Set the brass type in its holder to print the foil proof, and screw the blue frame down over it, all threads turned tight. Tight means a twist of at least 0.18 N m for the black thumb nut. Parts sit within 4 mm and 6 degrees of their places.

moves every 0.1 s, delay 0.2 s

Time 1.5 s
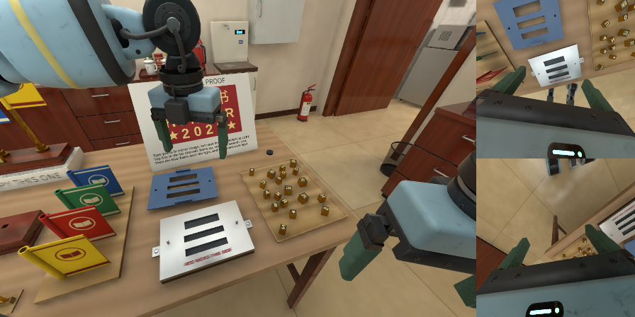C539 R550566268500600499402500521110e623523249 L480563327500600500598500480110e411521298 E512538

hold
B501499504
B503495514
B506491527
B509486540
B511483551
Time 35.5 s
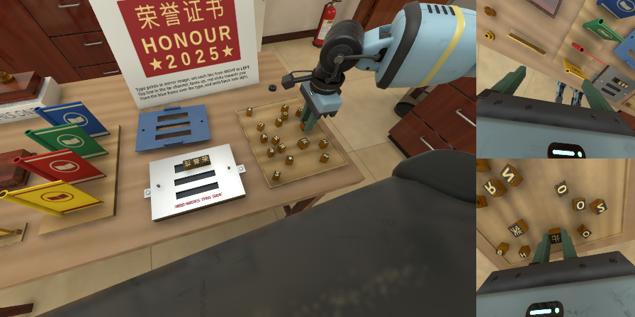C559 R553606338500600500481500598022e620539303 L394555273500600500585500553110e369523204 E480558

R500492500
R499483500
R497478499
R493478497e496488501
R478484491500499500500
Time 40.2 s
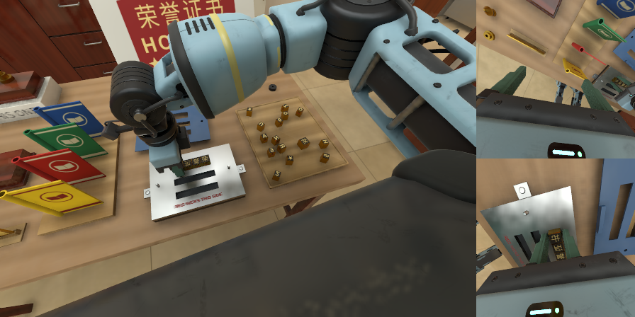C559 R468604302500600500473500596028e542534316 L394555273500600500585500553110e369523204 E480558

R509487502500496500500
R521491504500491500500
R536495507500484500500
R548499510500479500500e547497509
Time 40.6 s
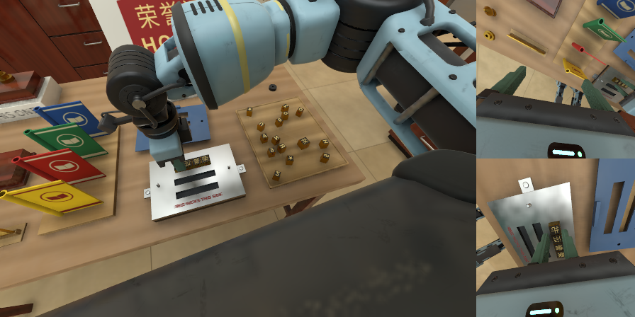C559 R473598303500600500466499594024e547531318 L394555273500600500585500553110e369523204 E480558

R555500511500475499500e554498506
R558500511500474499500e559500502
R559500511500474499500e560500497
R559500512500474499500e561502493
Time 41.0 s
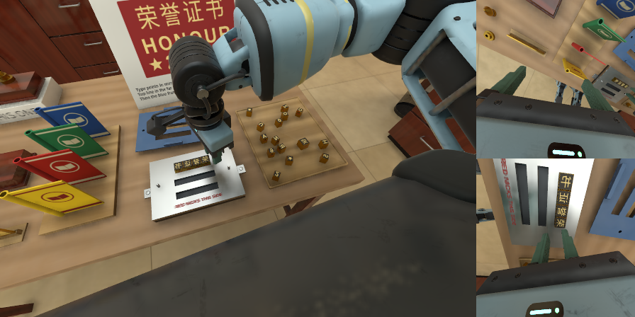C559 R496599308499600501435499576024e571531320 L394556273500600500585500553110e369523204 E480558

R559499512499474499500e561504487
R559499512500473499500e561504482
R560501512500473499500e558507477
R559499512500474499500e556507472
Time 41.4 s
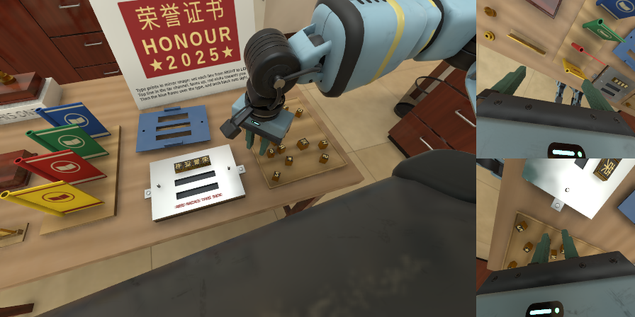C559 R522598313499600500410499544024e598533315 L394556273500600500585500553110e369523204 E480558

R559499512500474499500e554508467
R557500511500474499500e548509465
R553499510500476499500e540508465
R544501509500480499500
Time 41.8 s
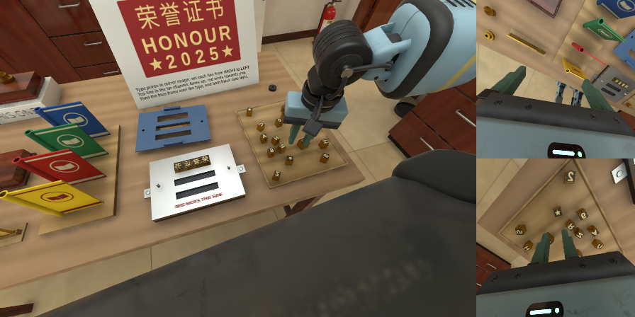C559 R548598318499600500400499506024e623536300 L394555273500600500585500553110e369523204 E480558

R530503506500486499500
R517505504500492499500
R507506502
R502505501
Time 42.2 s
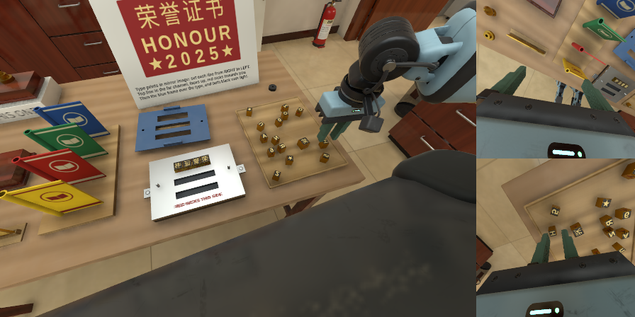C559 R562599320499600500401499483024e633539290 L394555273500600500585500553110e369523204 E480558

R500503500
hold
R500501500
hold
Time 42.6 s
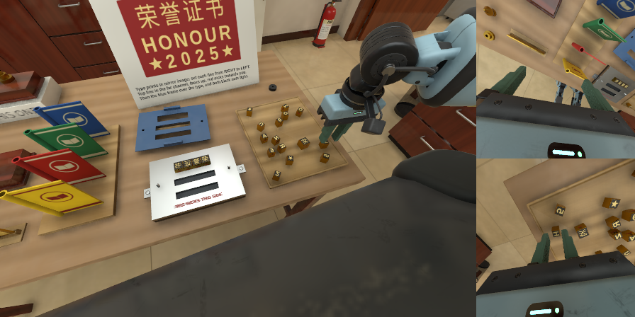C559 R563600321500600500401500483024e633539290 L394555273500600500585500553110e369523204 E480558

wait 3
R499505499500499500500
R499510499
R500512500500499500500
R500511500
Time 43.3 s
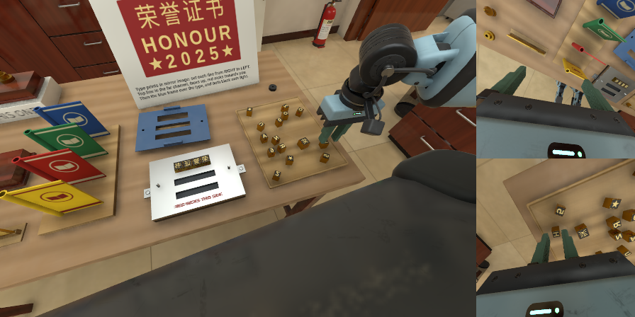C559 R562602320500600500402500482024e633540290 L394555273500600500585500553110e369523204 E480558

R500507499
R500503500500500500488
hold
hold
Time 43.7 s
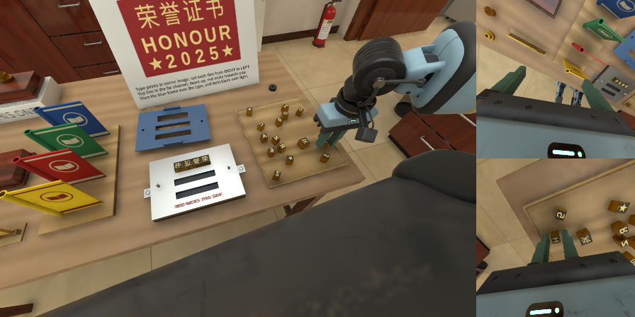C559 R562606320500600500402500482024e632541290 L394555273500600500585500553110e369523204 E480558

R500500500500500500495
R500499500
R500491500
R499483500
R497479499500502500500
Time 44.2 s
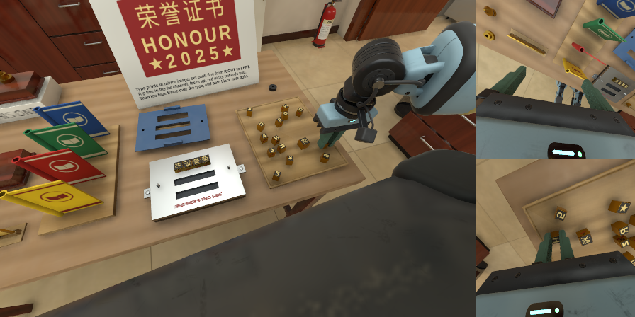C559 R562604320500600500402500482015e632541290 L394555273500600500585500553110e369523204 E480558

R493478498500504500500
R478484494500512500500e487490514
R462492489500520500500e475487526
R450497485500527500500e463487534
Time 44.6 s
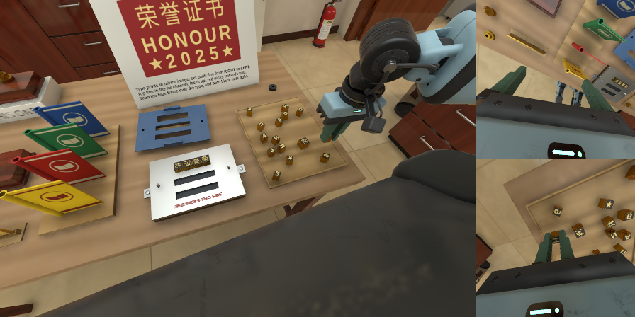C559 R558596319500600500400500491015e630538293 L394555273500600500585500553110e369523204 E480558

R442499483500532501500e453488537
R439500481500534501500e447488536
R439500481500534501500e441489532
R439500482500534501500e439492527
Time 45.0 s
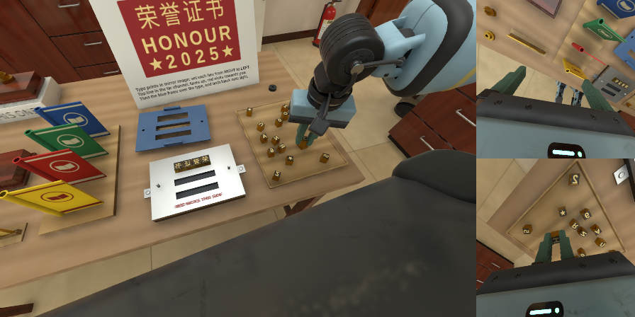C559 R537595313501600500405500530015e610532309 L394555273500600500585500553110e369523204 E480558

R439500482500534501500e437492521
R439500481500535501500e434493515
R440500482500534501500e436495509
R447500484500529501500e443496503
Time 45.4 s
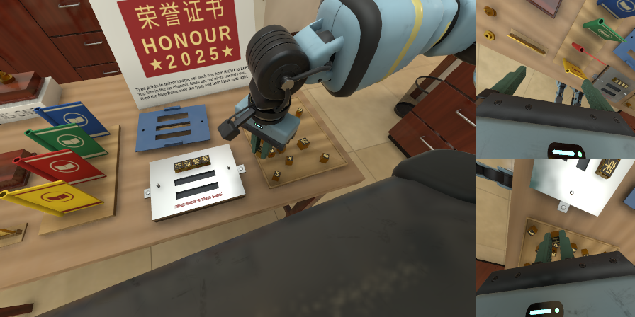C559 R510595305501600500432500573015e581528319 L394555273500600500585500553110e369523204 E480558

R457501487500524501500
R472504492500517501500
R484508496500510501500
R493511499
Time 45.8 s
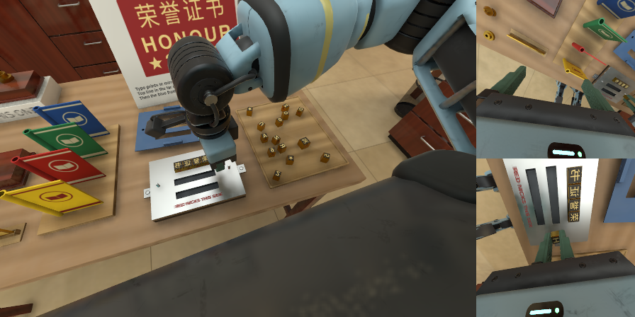C559 R489595298501600500467500594015e560527319 L394555273500600500585500553110e369523204 E480558

R498509500
R500506500
R500503500
R500501500500501500500
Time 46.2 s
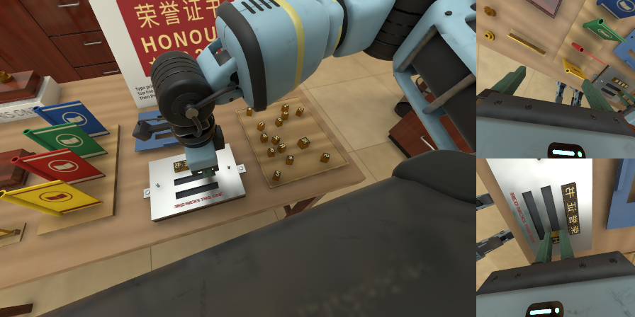C559 R486599298500600500472500596015e558529319 L394555273500600500585500553110e369523204 E480558

hold
R500500500500500500500
hold
hold
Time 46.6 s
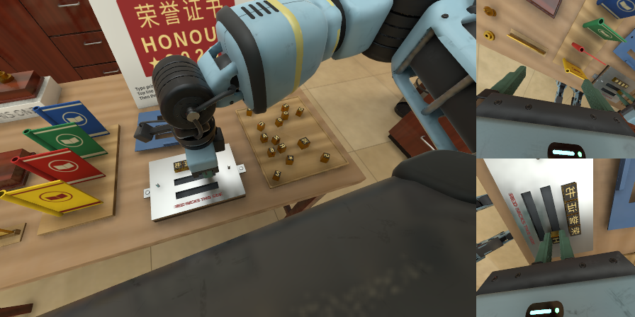C559 R486600298500600500473500596015e558530319 L394555273500600500585500553110e369523204 E480558

R501503501
R503506503
R503508502
R502508501
R501506500
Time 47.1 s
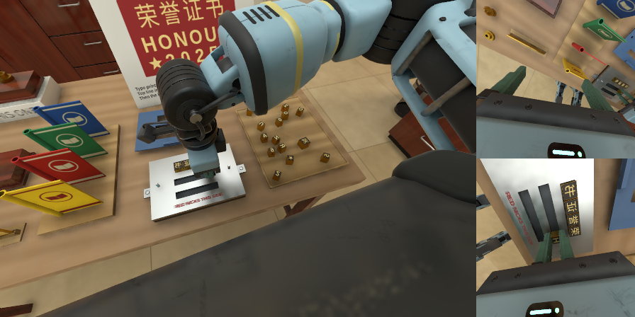C559 R487602298500600500473500596015e559531320 L394555273500600500585500553110e369523204 E480558

R501503500
R501502500
hold
hold
R500502500500500500510
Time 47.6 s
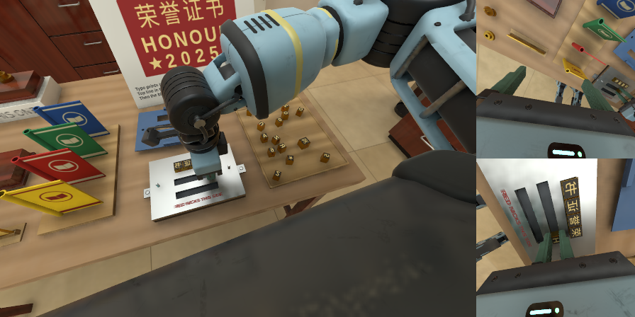C559 R487604298500600500473500596015e559532320 L394555273500600500585500553110e369523204 E480558

R500502500500500500508
hold
hold
R500496500
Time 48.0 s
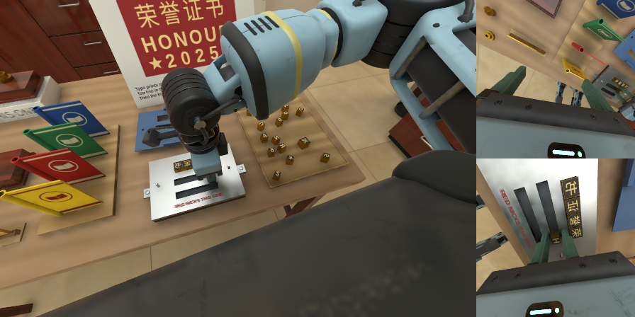C559 R487604298500600500473500596025e559532320 L394555273500600500585500553110e369523204 E480558

R500489500
R503485503500501500500
R507486506500502500500
R516491514500506500500
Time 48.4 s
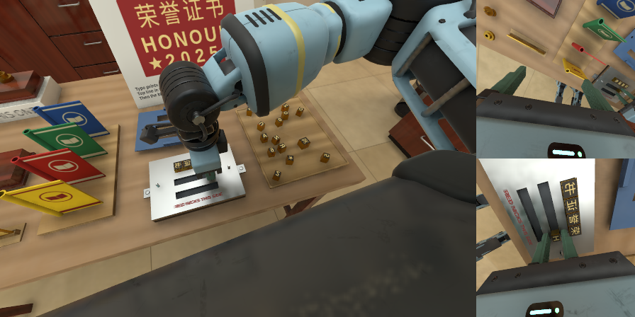C559 R488600299500600500474500596023e560530320 L394555273500600500585500553110e369523204 E480558

R528496524500511500500e533494500
R538498532500515500500
R543499537500518500500
R545500539500518500500
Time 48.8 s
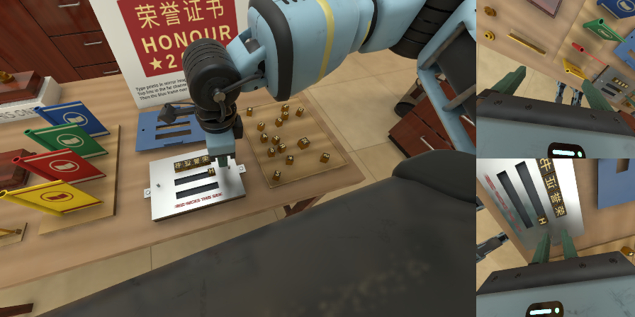C559 R499598309500600500489500599023e574529320 L394555273500600500585500553110e369523204 E480558

R545499540500518499500
R546499539500518499500e540502489
R545499539500519500500e539501487
R545499539500519500500e534503487
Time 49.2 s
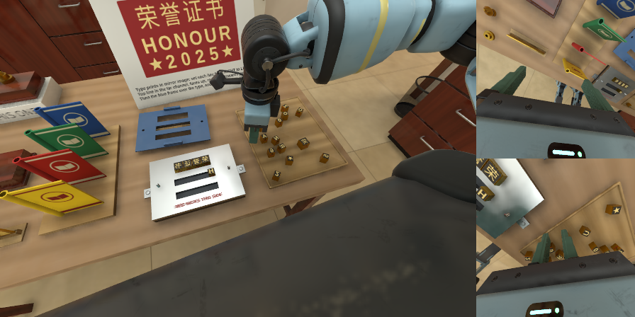C559 R519598326500600500517500599023e594530316 L394555273500600500585500553110e369523204 E480558

R545500539500518499500e528504488
R544499538501517499500e525503488
R542499536501517500500e521503489
R534501529500514500500
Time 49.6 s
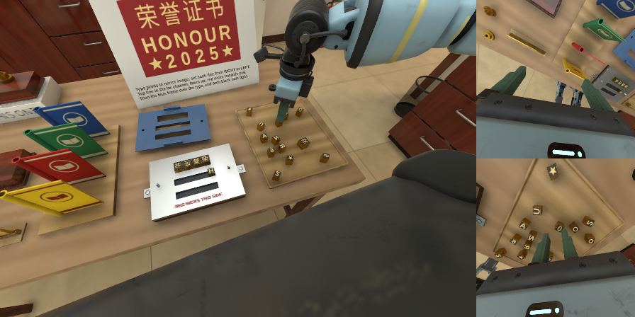C559 R541598345500600500546500589023e607532310 L394555273500600500585500553110e369523204 E480558

R524504520500509500500
R513505512501505500500
R505505505
R501505502500501499500
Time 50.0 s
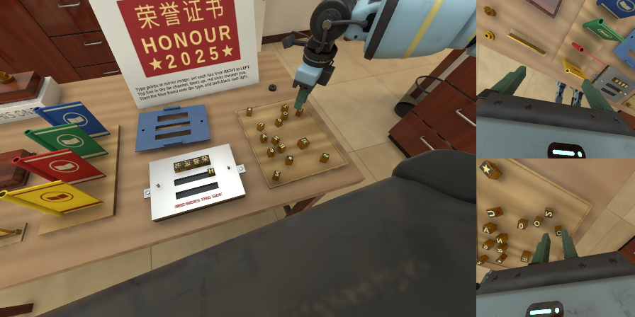C559 R550599352499600500557500582023e612534308 L394555273500600500585500553110e369523204 E480558

hold
R500502500
hold
hold
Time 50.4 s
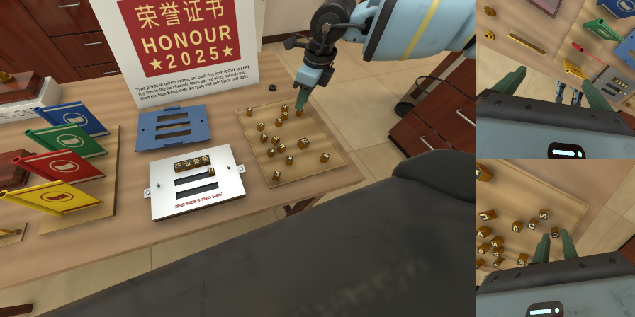C559 R551601353500600500558500582023e612534308 L394555273500600500585500553110e369523204 E480558

hold
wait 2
R500505498
R500511497
R500513498
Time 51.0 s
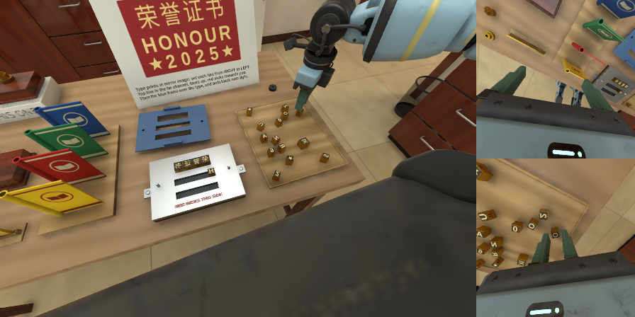C559 R551601352500600500558500582023e612535308 L394555273500600500585500553110e369523204 E480558

R500511500
R500507500
R500503500500500500489
R500501500
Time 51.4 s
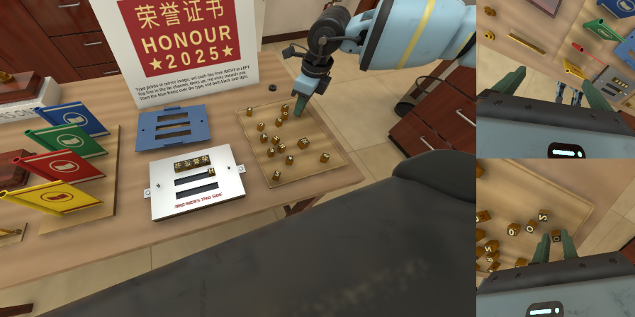C559 R551606352500600500558500582023e612536308 L394555273500600500585500553110e369523204 E480558

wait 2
R500499500500500500495
R500493500
R500484500
R498479499500499500500
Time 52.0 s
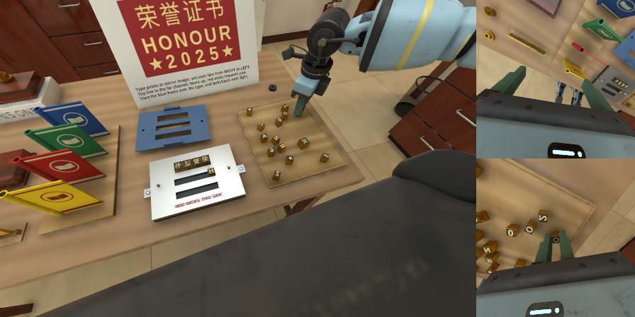C559 R551605352500600500558500582015e612536308 L394555273500600500585500553110e369523204 E480558

R495478496500498500500
R484484487500494500500e494489502
R472491477500490500500
R461496469500486500500
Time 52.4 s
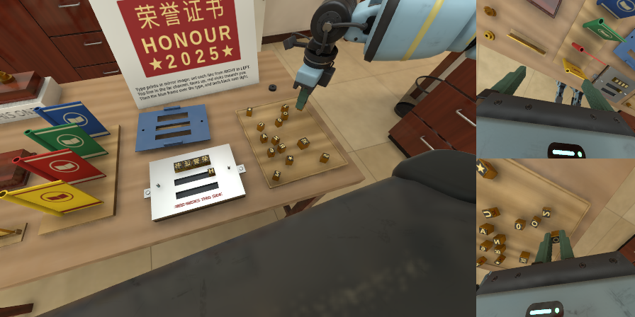C559 R549597350500600500556500583015e611532308 L394555273500600500585500553110e369523204 E480558

R455499464500483500500
R453500462500482500500
R452500462499482500500e468492513
R453500462499483500500
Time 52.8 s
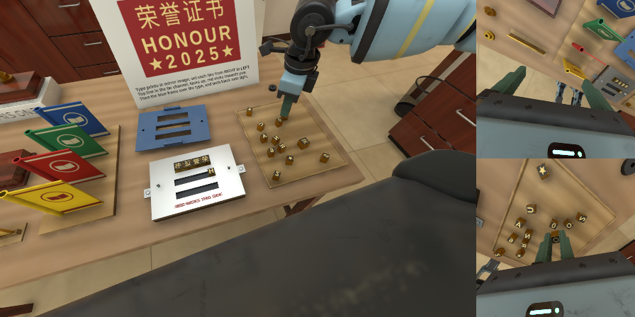C559 R531596336500600501535499594015e602531313 L394555273500600500585500553110e369523204 E480558

R453500462500483500500
R453500461500482501500
R453500461500482501500e454497508
R453500461499483500500e450495505
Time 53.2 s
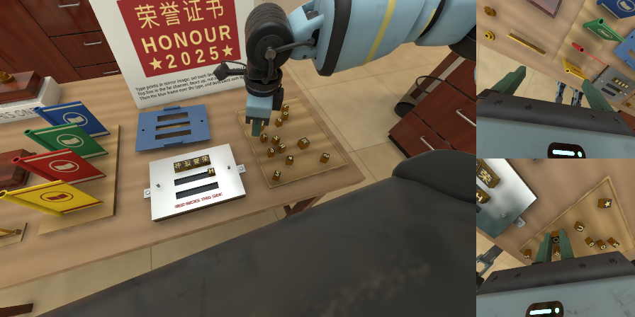C559 R508595318500600501506499600015e583528318 L394555273500600500585500553110e369523204 E480558

R454500463499483500500e449498502
R461500469500485500500e457498499
R469500476500489501500
R480506484500493501500
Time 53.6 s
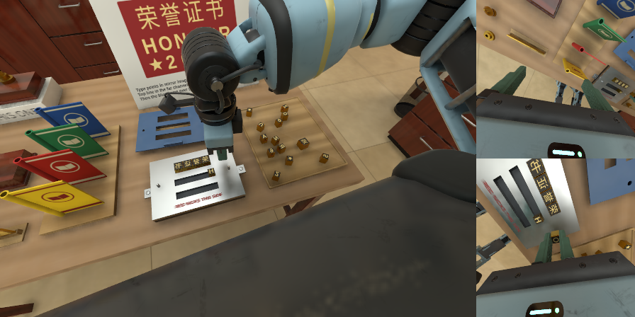C559 R490596303501600500483500598015e561527319 L394556273500600500585500553110e369523204 E480558

R489510492500496500500
R496511497
R499508498
R500505499500500501500
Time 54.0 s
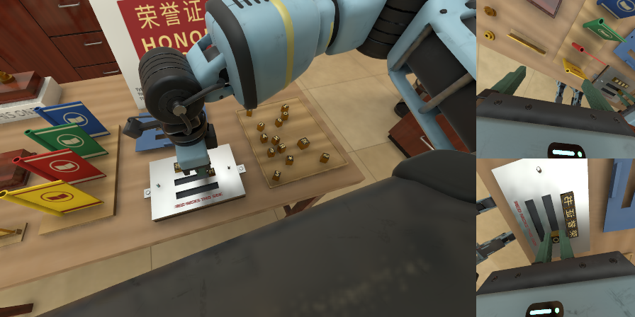C559 R482599297500600500473500596015e554529319 L394555273500600500585500553110e369523204 E480558

R500502500
R500501501
hold
hold
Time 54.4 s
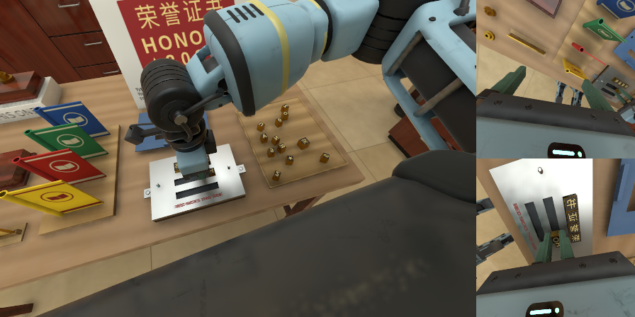C559 R482601297500600500473500596015e554530319 L394555273500600500585500553110e369523204 E480558

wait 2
R503502501
R505504501
R504506501
R502507501
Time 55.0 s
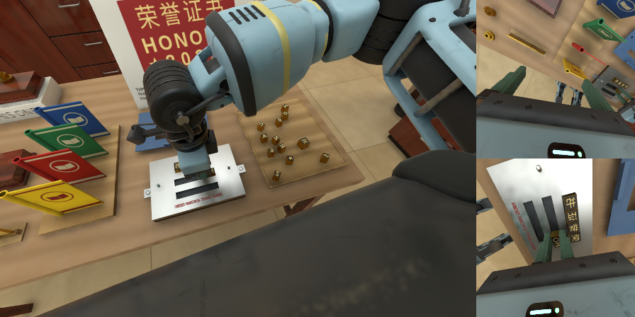C559 R483602297500600500473500596015e555530319 L394555273500600500585500553110e369523204 E480558

R500507500
R500505500
hold
R501501500
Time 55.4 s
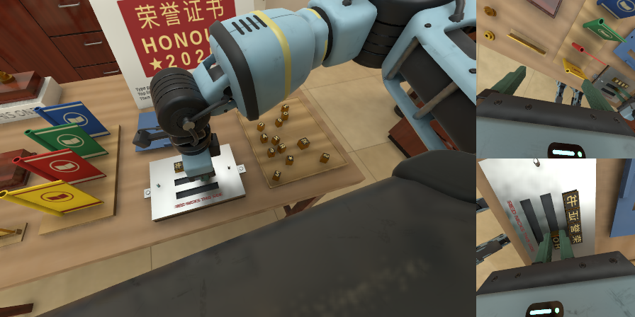C559 R484604297499600500473500596015e555532319 L394555273500600500585500553110e369523204 E480558

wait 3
R500501500500500499510
R500501500500500499508
hold
hold
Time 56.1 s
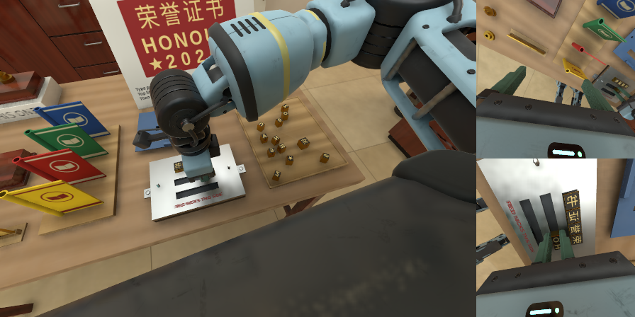C559 R484605297500600500473500596023e555532319 L394555273500600500585500553110e369523204 E480558

R500496500
R500489500
R504485503500499500500
R512487507500498500497
R525491515500495500500
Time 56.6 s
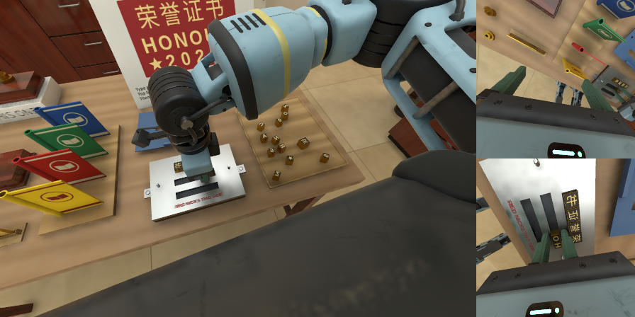C559 R484601298500600500473500596023e556530319 L394555273500600500585500553110e369523204 E480558

R539496524500492500500e546497502
R549499530500490500500e554500499
R553499533500489500500e558503495
R554499533500489499500e559505491
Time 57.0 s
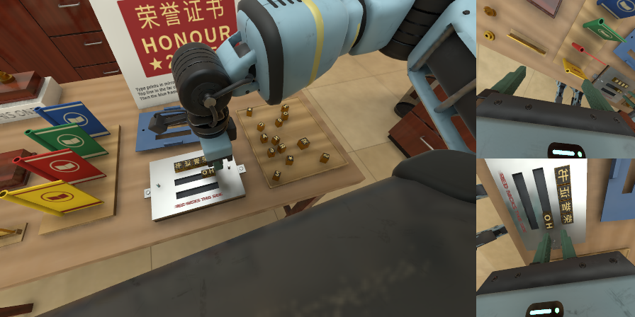C559 R497598306500600500464500593020e574529320 L394555273500600500585500553110e369523204 E480558

R554498532500489499500e554504487
R547500528500490499500e545504486
R536502522500492500500e532504488
R523504514500495499500
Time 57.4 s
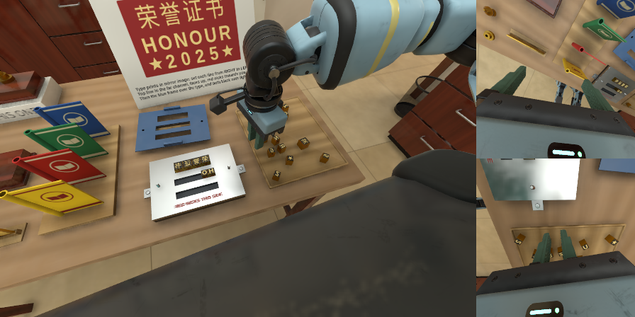C559 R520598320500600500449500586020e598532315 L394556273500600500585500553110e369523204 E480558

R511505508
R504507502
R500504500
R500502500
